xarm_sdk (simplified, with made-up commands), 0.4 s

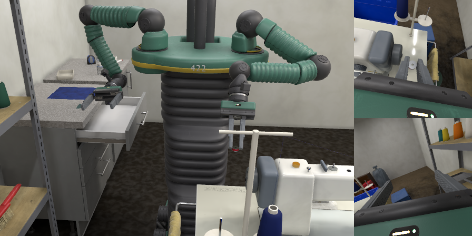R 256 -388 1040, 99 -9 -7, -10 -99 -13, 110. L 502 132 1023, 67 -4 -74, -7 -100 0, 21. Base. Camera 1500 21 1557, -91 -7 -41, -8 100 1
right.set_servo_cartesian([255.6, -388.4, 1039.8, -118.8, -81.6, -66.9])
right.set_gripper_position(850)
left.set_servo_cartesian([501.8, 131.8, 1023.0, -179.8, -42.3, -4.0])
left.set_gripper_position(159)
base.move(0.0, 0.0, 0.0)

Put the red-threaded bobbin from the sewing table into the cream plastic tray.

right.set_servo_cartesian([255.5, -388.7, 1039.9, -119.0, -81.7, -66.7])
left.set_servo_cartesian([502.3, 133.8, 1051.4, -179.6, -42.8, -4.6])
left.set_gripper_position(0)
